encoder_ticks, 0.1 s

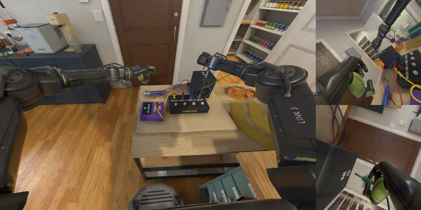R joints 100 30 -125 44 44 -17 3, 805 -407 253, 61 -69 -38, 75 66 0, 3, tips 18 34 106, 18 58 108, 6 45 63, -10 43 55, -22 42 51. L joints 103 24 -121 70 31 18 70, 659 -12 239, 35 -51 -79, -37 69 -62, 14, tips 17 -27 106, 17 -68 108, 7 -44 74, -10 -40 66, -21 -39 60. Torso joints 407. Base. Camera 106 -8 577, 69 -6 -72, -8 -100 0
3188,2391,621,2548,2545,1856,2084,3,18,34,106,18,58,108,6,45,63,-10,43,55,-22,42,51,3216,2317,676,2842,2402,2258,2850,14,17,-27,106,17,-68,108,7,-44,74,-10,-40,66,-21,-39,60,407,0,0,2048

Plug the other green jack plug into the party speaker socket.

3193,2386,621,2549,2618,1838,1993,0,19,43,102,20,48,102,6,45,63,-10,43,55,-21,42,51,3216,2317,676,2842,2402,2258,2850,15,17,-26,106,17,-68,108,7,-44,74,-10,-40,65,-22,-39,59,406,0,0,2048
